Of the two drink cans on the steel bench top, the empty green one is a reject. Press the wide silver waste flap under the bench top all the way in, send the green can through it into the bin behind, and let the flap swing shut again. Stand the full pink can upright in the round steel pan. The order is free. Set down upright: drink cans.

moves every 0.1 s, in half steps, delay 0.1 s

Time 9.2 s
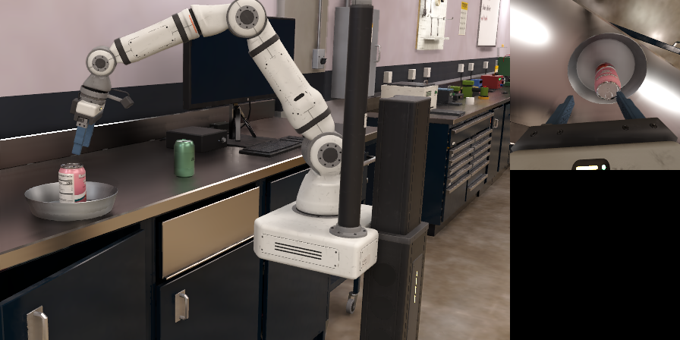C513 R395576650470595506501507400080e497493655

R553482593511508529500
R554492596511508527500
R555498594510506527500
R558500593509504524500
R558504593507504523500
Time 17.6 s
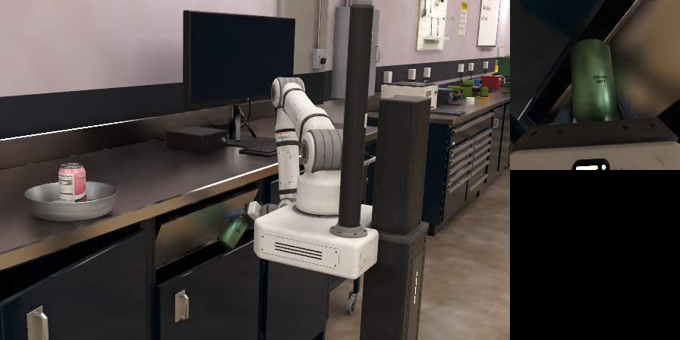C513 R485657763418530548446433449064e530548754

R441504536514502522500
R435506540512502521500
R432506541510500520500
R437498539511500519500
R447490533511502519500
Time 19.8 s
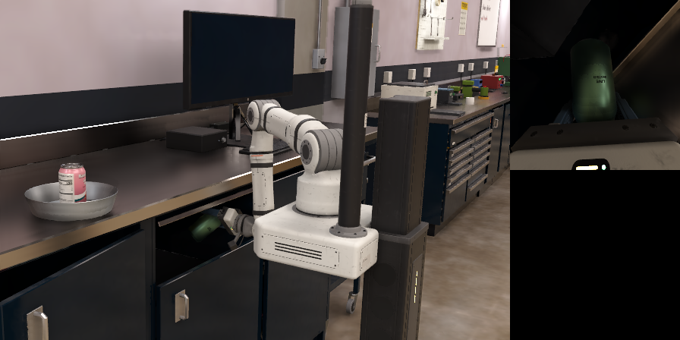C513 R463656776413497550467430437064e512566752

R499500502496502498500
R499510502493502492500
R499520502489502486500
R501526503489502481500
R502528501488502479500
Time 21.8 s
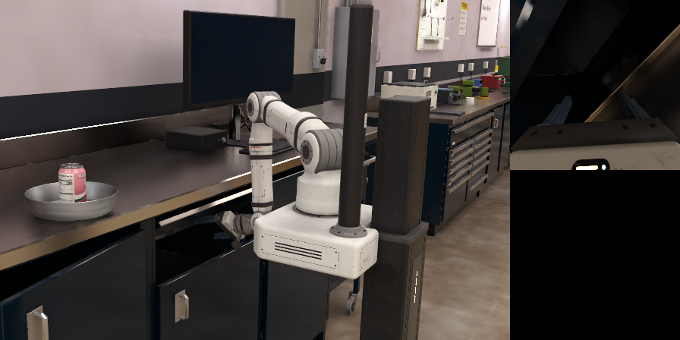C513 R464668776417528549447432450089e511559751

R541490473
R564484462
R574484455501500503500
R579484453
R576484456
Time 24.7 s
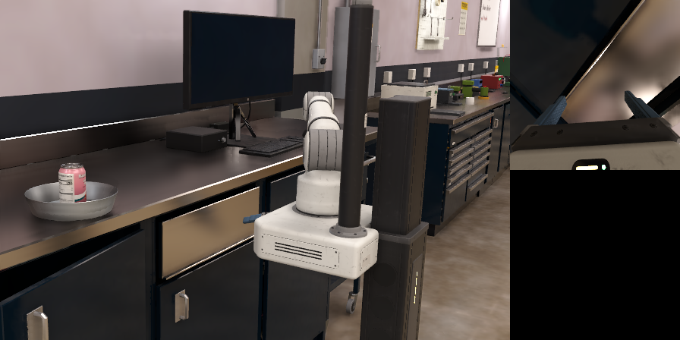C513 R505660751418529549447432450110e555559760

done
